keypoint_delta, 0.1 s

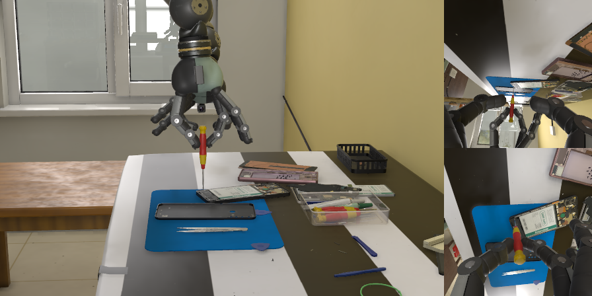R -34 247 1151, 9 99 -9, 99 -8 12, 5, tips 0 -13 144, 23 78 145, 0 10 146, -23 78 145. L -33 263 1324, 4 71 -71, 100 0 5, 29, tips 0 24 129, 23 -102 129, 0 -23 131, -23 -103 129. Base. Camera 1051, 0 22 97, 100 0 0

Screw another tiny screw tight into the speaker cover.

R500502501505499500494500498t500518491i500500500m500469482r500500500 L500500500500500500500500500t500500500i500501501m500500500r500500500 B500500500
